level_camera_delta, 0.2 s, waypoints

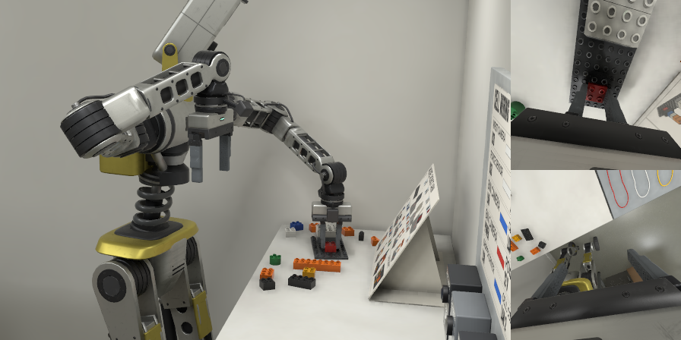R -85 317 1451, 0 100 0, -40 0 -91, 110. L 224 656 2025, 0 100 0, 100 0 -2, 31. Base. Camera 687, 0 21 98, 100 -1 0

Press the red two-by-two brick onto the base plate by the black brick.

L500505500500500500489 B500500500
